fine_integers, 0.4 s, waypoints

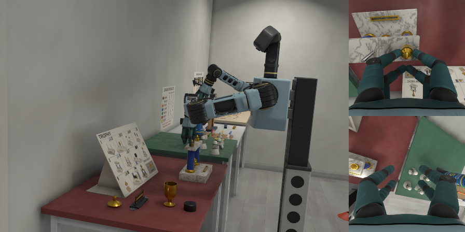R 455 -345 364, 41 -11 -91, 33 -91 25, 48, tips 19 -32 131, 19 32 131, -19 33 131, -19 -33 131. L 430 -21 194, 0 0 -100, 5 100 0, 18, tips 19 17 131, 19 -17 131, -19 -8 127, -19 5 127. Base. Camera 57 1757 587, 25 -96 -14, -96 -26 6
45488,-34548,36406,28408,5647,5760,4841,1863,-3238,13091,1857,3224,13093,-1857,3329,13138,-1857,-3310,13127,42990,-2117,19367,844,31398,10,1829,1860,1725,13099,1857,-1724,13102,-1857,-756,12740,-1857,489,12730,0,0,0

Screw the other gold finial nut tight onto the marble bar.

45481,-34536,36415,28400,5651,5743,4867,1863,-3256,13093,1857,3249,13094,-1857,3297,13134,-1857,-3277,13123,42372,-3344,19370,11946,29067,32,254,1866,-242,12250,1857,1103,11680,-1857,849,11879,-1857,-1036,11845,-15,-20,-3
